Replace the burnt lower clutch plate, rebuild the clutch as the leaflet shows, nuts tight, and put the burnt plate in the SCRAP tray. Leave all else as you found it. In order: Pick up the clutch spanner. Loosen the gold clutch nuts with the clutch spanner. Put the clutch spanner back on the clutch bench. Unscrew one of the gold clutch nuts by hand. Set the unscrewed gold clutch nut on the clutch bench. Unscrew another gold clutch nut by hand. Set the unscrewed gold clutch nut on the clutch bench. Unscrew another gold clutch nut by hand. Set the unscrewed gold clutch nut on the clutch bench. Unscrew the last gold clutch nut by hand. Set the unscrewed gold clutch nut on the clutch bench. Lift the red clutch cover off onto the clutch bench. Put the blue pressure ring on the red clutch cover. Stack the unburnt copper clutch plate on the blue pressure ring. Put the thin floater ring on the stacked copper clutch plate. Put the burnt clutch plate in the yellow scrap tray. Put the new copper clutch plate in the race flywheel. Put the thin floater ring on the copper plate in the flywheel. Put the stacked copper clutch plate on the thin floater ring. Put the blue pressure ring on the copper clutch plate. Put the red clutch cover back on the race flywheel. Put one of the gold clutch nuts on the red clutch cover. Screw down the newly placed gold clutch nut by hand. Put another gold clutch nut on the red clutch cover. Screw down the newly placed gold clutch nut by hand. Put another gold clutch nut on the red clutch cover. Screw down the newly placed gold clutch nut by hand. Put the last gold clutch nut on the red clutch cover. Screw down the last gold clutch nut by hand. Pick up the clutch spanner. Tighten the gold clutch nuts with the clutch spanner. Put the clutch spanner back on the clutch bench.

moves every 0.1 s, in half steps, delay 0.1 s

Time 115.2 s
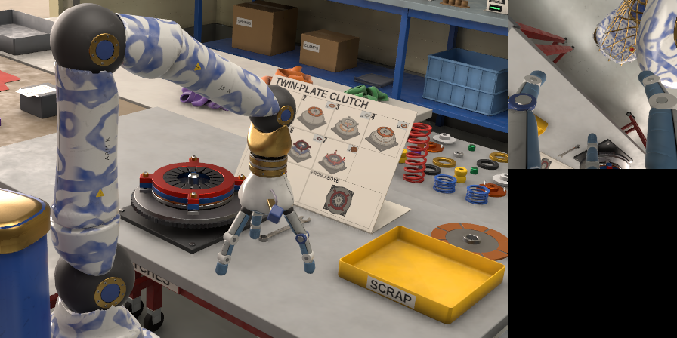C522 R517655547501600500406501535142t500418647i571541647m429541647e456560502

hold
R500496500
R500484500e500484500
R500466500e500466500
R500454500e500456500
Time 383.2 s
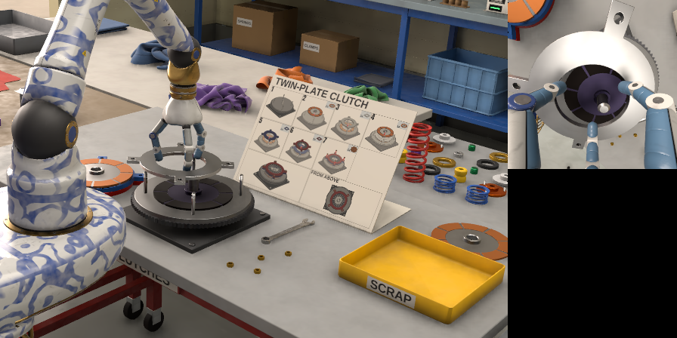C522 R467669687500600500599500483087t500449647i544526647m455526647e432554635

R409490557
R409492557
R410492558502500499500
R409494557m458532483
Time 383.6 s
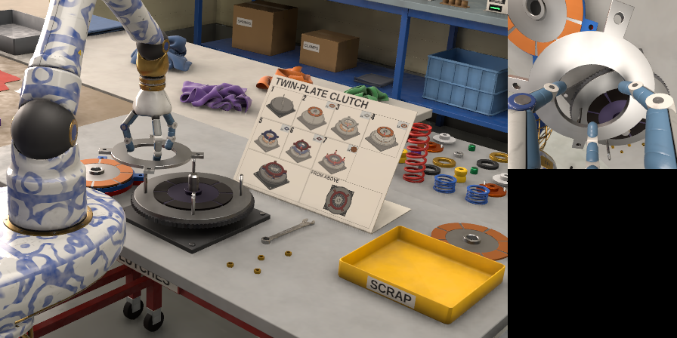C522 R448669699501600499598499483087t500449647i544526647m455526647e423557639

R410504555
R413516555
R419532553
R425546548
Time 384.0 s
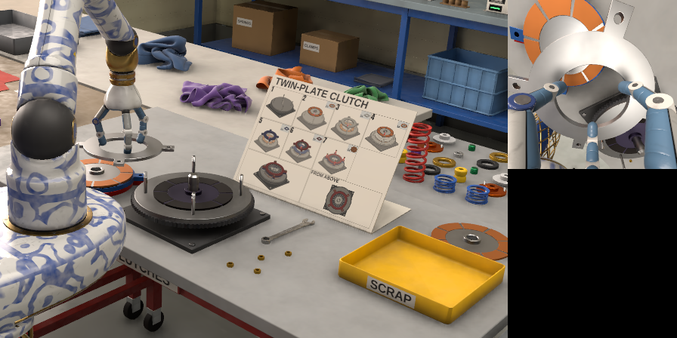C522 R429672711502600499598498482087t500449647i544526648m455526647e414563646

R432552541502498499500
R443550535
R462544523
R482538510
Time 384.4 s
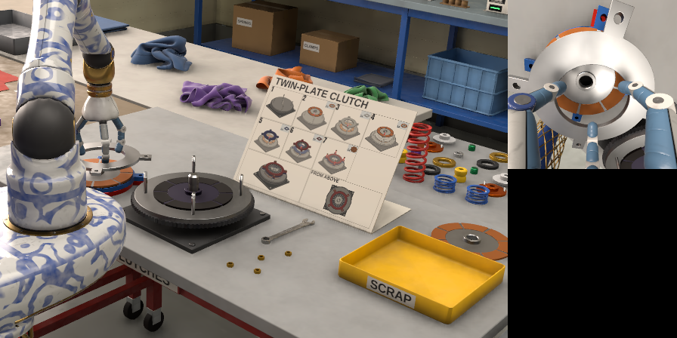C522 R415683721503600499598497483087t500449647i544526647m455526647e407575654

R497530503
R500524500m458531483
R502516499
R502508499
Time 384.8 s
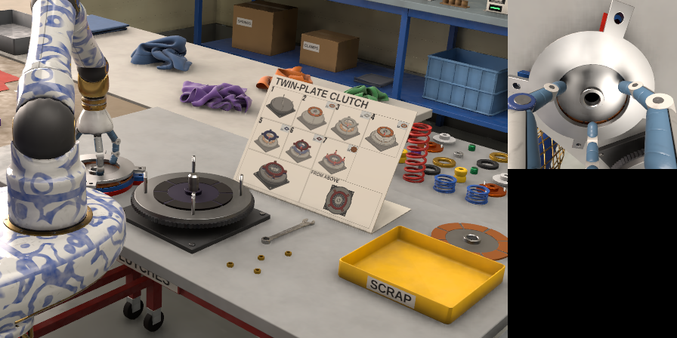C522 R412692723502600500599498483087t500449647i544526647m455526647e406581658

R500508497
hold
hold
Rm459528485
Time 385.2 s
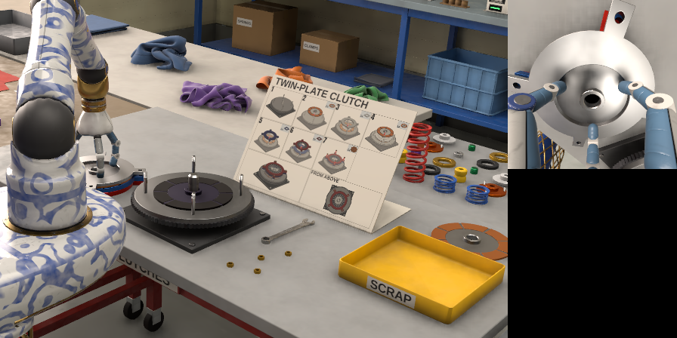C522 R412692723503600498599497483089t500448647i545526648m454528645e405582658

hold
Rt500457490i532527489m469522491
Rt500486499i506506499m495503501
Rt500498500i501501499m502498501
Rt500501499i499500499m503497501
Rt500499500i490495499m511493501
R502504499t500515498i474485494m526485495
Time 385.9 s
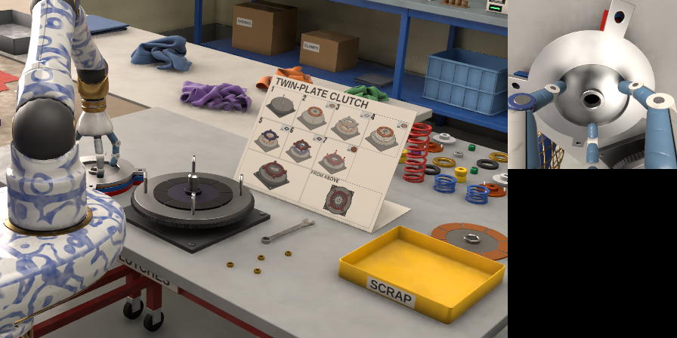C522 R412693723503600499599497483087t500449647i544526647m455526646e405582658

Rt500527495i464479488m536479488
Rt500500501i509505501m492505501
Rt500488502
R500500500i528517505m473516505
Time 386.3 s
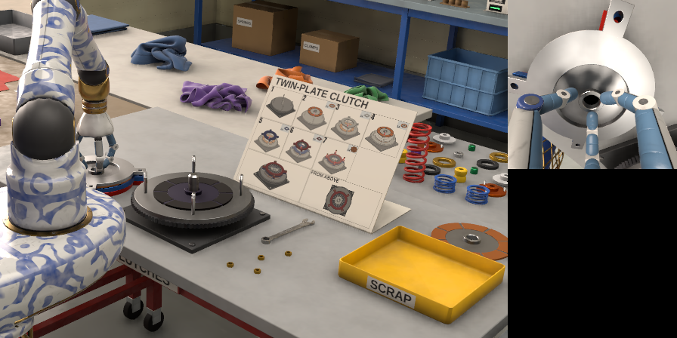C522 R412693723502600500599498483038t500466644i520511641m479512642e406581658

Rt500492500i511507501m489506501
Rt500495500i502501500m497501500
Rm501499500
Rt500499500
